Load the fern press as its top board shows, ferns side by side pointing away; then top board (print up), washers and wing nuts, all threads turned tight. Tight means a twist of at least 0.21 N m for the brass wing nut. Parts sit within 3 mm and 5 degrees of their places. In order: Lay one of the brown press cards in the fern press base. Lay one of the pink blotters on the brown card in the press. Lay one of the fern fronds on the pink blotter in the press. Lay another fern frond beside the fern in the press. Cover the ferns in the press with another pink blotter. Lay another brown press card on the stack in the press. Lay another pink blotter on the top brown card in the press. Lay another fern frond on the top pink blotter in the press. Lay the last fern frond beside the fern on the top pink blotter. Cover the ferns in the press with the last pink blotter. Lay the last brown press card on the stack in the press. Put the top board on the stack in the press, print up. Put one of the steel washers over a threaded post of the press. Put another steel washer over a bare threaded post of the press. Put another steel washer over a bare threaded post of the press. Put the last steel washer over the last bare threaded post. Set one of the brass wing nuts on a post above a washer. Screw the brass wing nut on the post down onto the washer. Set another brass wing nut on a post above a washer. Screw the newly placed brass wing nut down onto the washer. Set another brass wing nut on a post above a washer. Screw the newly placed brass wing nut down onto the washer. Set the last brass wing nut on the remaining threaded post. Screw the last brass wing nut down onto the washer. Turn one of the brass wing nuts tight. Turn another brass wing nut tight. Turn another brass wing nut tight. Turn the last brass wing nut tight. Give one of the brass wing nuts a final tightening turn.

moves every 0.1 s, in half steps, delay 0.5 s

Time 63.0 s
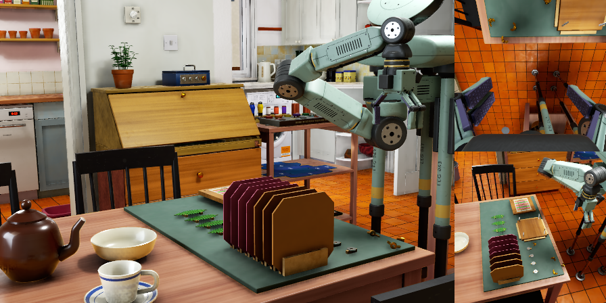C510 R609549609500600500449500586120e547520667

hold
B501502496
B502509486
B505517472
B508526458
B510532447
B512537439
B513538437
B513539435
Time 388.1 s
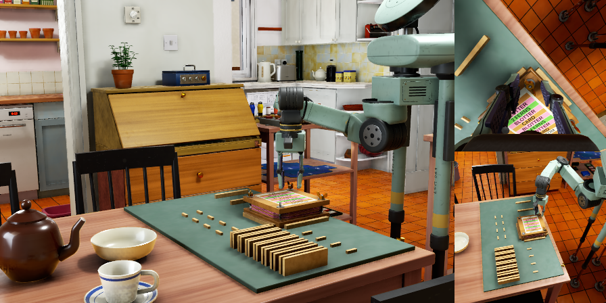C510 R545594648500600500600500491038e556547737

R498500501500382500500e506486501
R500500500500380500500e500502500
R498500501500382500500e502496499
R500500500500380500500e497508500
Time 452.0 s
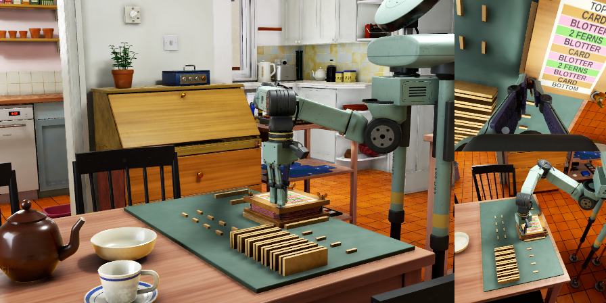C510 R534593599500600500579500561011e535535690

R499500498500622500500e500500500
R497500500498622501500
R497500500500622500500e496514501
R498500501500620500500e498506501
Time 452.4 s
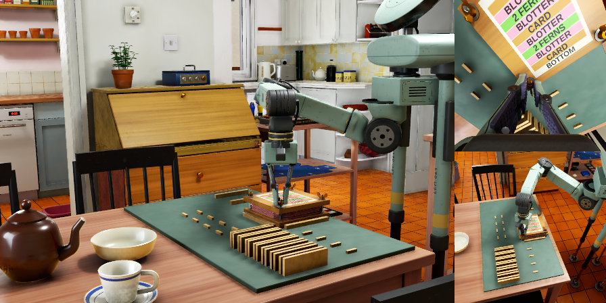C510 R534593599500600500598500480011e535533690

R500502500500622500500e500500500
R498502501500624500500e500500500
R498502501500620500500
R500502503500622500500
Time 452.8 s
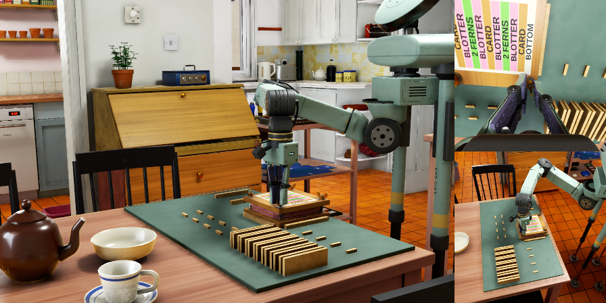C510 R534593599500600500549500413011e536533690

R501502502500622500500e514464500
R501502502500618500500
R501502502500580500500
R501502502500534500500
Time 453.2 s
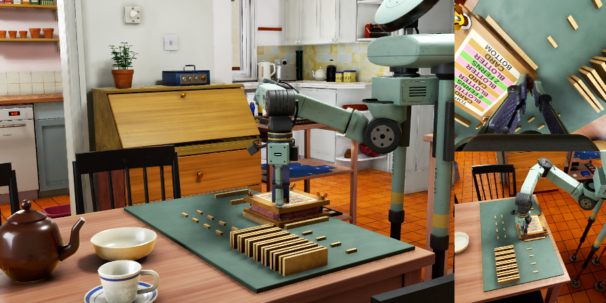C510 R534593599500600500468500405011e535533690

hold
hold
R500500500500500500500
hold
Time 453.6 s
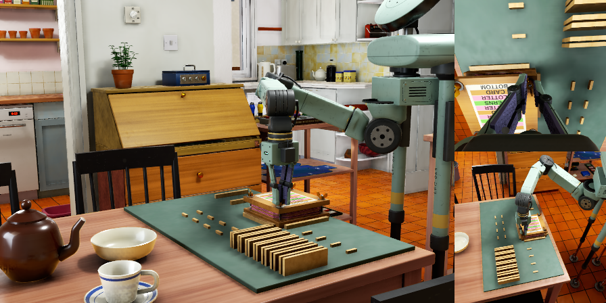C510 R533593599500600500408500461011e538527690

hold
hold
R500500500500500500512
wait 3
R500500500500498500516
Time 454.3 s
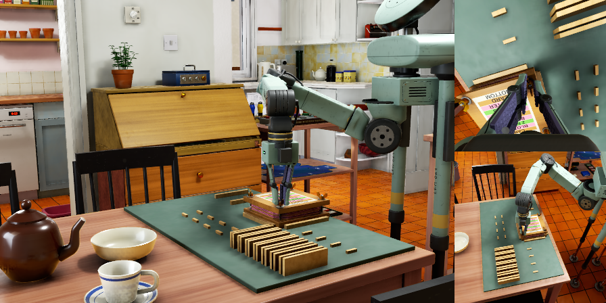C510 R533593599500600500403500476011e539525690

R500500500502466499500e484536501
R500500500502420499500e475562503
R500502500500390500500
R500502500500380500500
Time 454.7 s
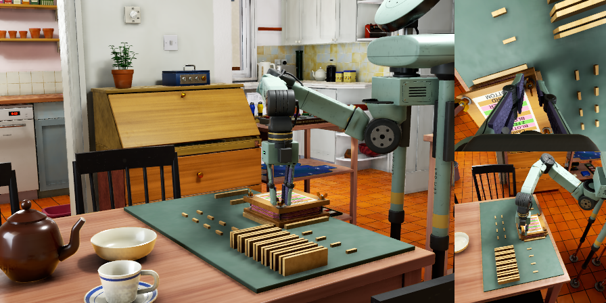C510 R533593599500600500403500476023e539525690

R503500500500378500500
R502500499500378500500e493520497
R502500499501378502500
R500500500501382502500
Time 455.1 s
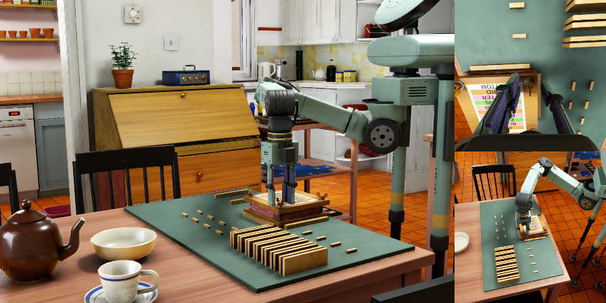C510 R533593599500600500417500444038e536532690

R500502500500378500500
R500500500500378500500
R500500500500378500500
R501500502500378500500
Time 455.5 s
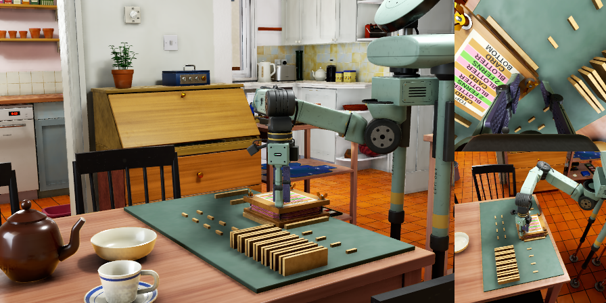C510 R534593599500600500487500401038e534538690

R500500500500380500500
R500500500501380502500e497514495
R500500500501378502500e502490499
R501500502500380500500e503484505
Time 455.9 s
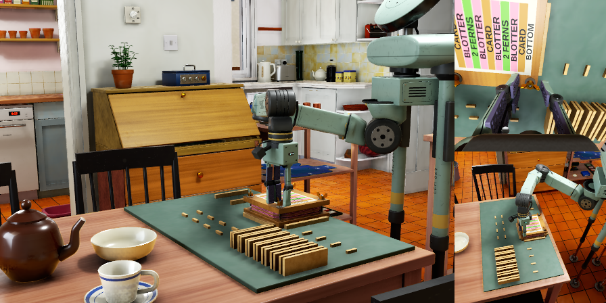C510 R534593599500600500567500426038e532543689

R500500503500378500500
R498502501500380500500e499508498
R499500498500380500500e502492503
R500500500500378500500
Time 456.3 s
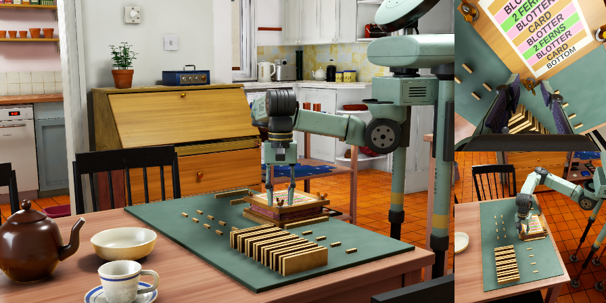C510 R534593599500600500600500500038e531548688

R500498500501380502500
R500502500501380502500e500496497
R499500498500380500500e503486500
R498500501500378500500
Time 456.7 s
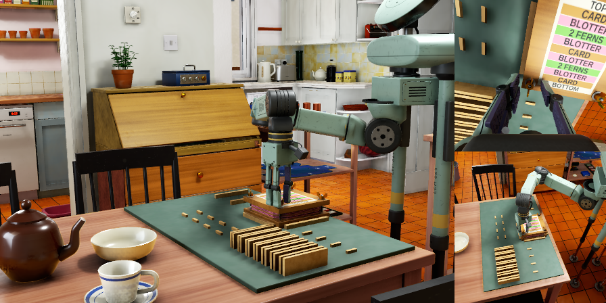C510 R534594599500600500565500576038e532547689

R498500501500380500500
R500500500501378502500e500496497
R499500498501376502500
R500498500501380502500
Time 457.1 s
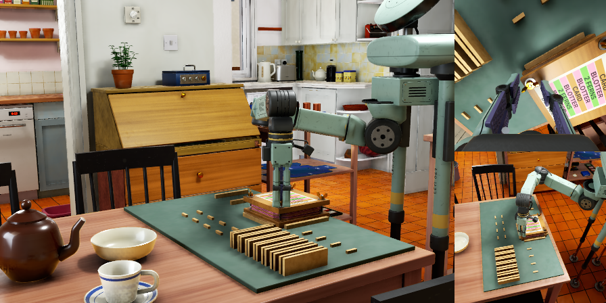C510 R534593599500600500486500599038e532547689

R500502500502412499500
R500500500500460500500
R499500498500490500500
hold
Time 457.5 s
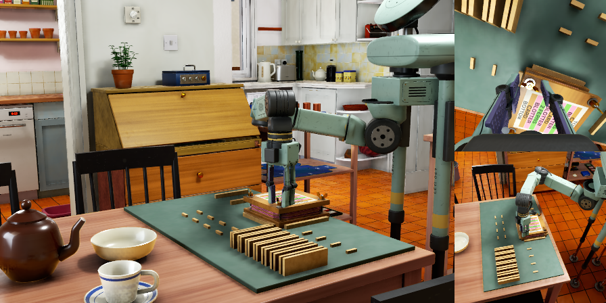C510 R534593599500600500417500555038e532547689

R500500500500500500483
hold
hold
hold
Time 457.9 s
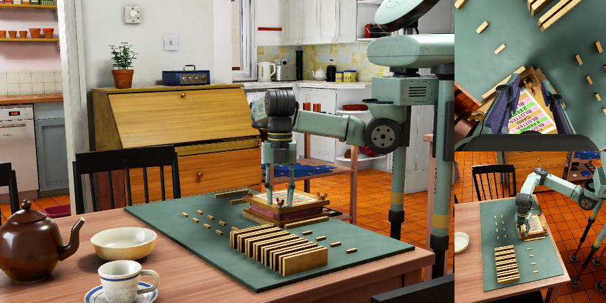C510 R534593599500600500400500508038e531549688

hold
hold
R500500500500502500479
R500500500500534500500
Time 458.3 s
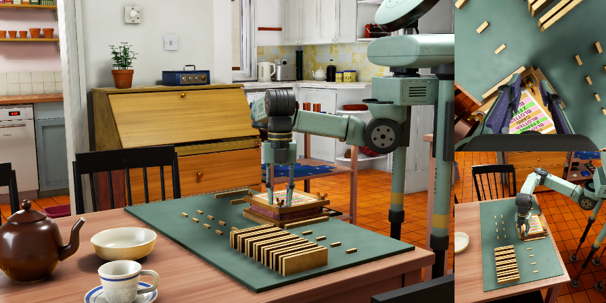C510 R534593599500600500400500508030e531549688

R500500500500580500500
R498500501500610500500
R500500500500620500500e507468507
R500500500500620500500
R500500500499622498500
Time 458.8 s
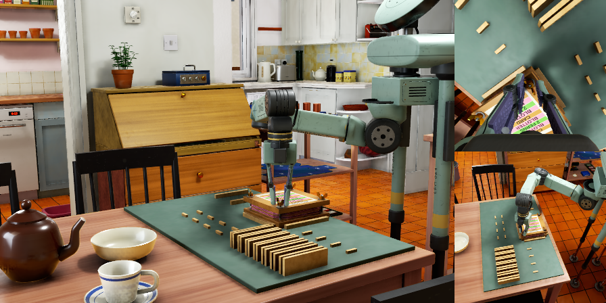C510 R534593599500600500400500509020e531549688

R500500500499622498500
R502500499500620500500
R502500499500622500500
R502500499498622501500
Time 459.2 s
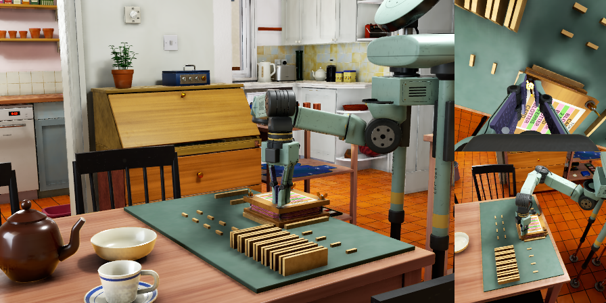C510 R534593599500600500427500568011e532544689

R502500499498620501500e506484501
R502500499498622501500e503494500
R502500499498624501500
R502500499498622501500e500502500
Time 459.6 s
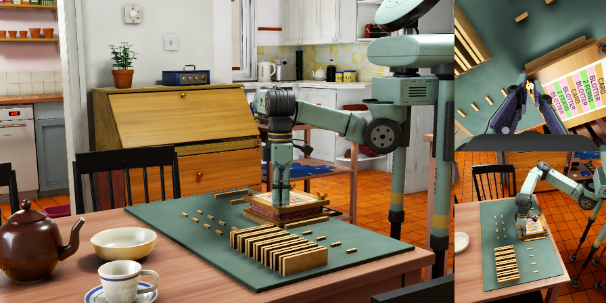C510 R534593599500600500503500600011e534538689

R499500498498622501500
R499500498498622501500e497506500
R499500498498620501500e498502501
R499500498500620500500e500500500
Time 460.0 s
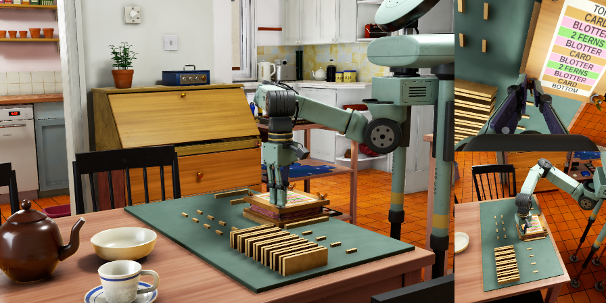C510 R534593599500600500577500564011e535534690

R499500498500622500500e499504498
R499500498498620501500
R499500498500620500500e498502501
R500500500500624500500e499502498
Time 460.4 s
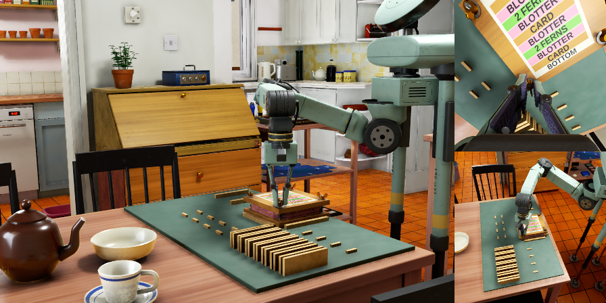C510 R534593599500600500599500483011e536533690

R498500501500622500500e502496499
R498500501500622500500e500502500
R498500501500622500500
R500500500500620500500e507480500
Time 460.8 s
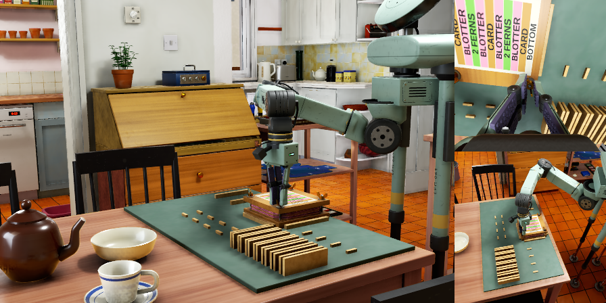C510 R534594599500600500553500415011e535533689

R500500500500624500500
R500500500500622500500
R500500500500588500500
R500500500500544500500
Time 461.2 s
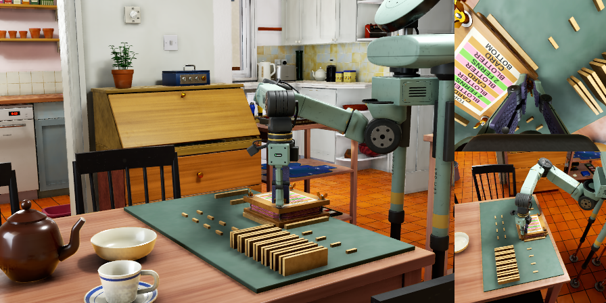C510 R534594599500600500470500404011e535533690

hold
hold
R500500500500498500512
hold
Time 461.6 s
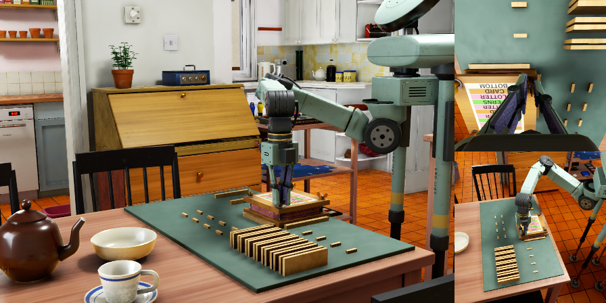C510 R534594599500600500409500458011e538528689

R500500500500500500500
hold
R500500500500498500516
R500500500500466500500
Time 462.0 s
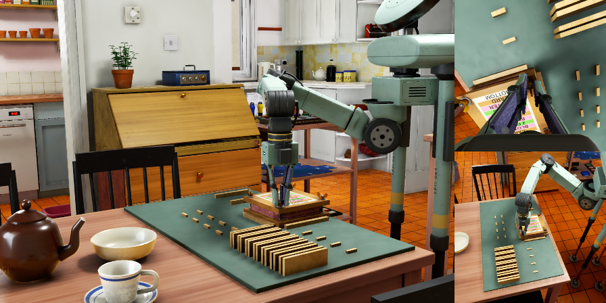C510 R533594599500600500403500476011e539525689

R500500500500420500500
R500500500500390500500e482542503
R500502500500382500500
R502502499500378500500
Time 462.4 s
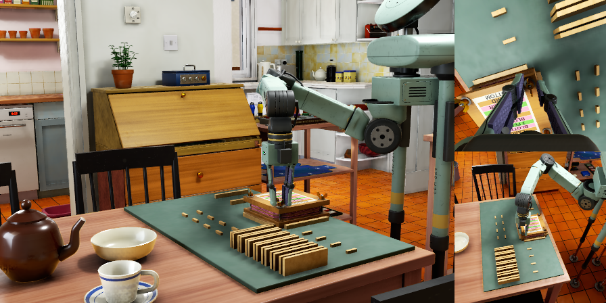C510 R534594599500600500403500476023e539525689

R502502499501380502500
R502500499501378502500
R501500502500378500500e489538498
R500500500500378500500
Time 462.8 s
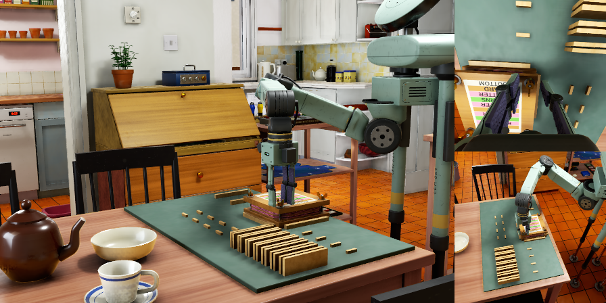C510 R533593599500600500423500436038e537530690

R500500500500380500500
R500500500501378502500
R501500502501378502500
R500500500500380500500
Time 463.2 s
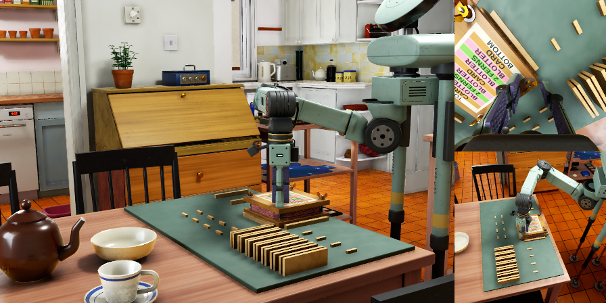C510 R534594599500600500498500400038e534537689

R500500500500380500500e498510501
R500500500500382500500e501496502
R501500502501380502500
R498500501501376502500
